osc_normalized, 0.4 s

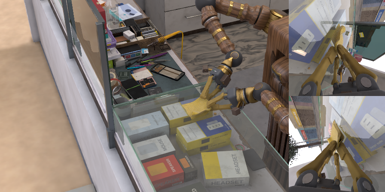R 472 -41 167, 80 39 -45, -50 3 -87, 3. L 475 19 167, 75 -49 -45, 50 -2 86, 4. Camera 1175 1350 1365, -24 -76 -61, -94 34 -5

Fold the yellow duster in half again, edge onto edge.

[-0.049, 0.005, -0.052, 0.001, 0.089, -0.004, 1.00, -0.045, 0.004, -0.051, 0.004, 0.087, -0.001, 0.90]
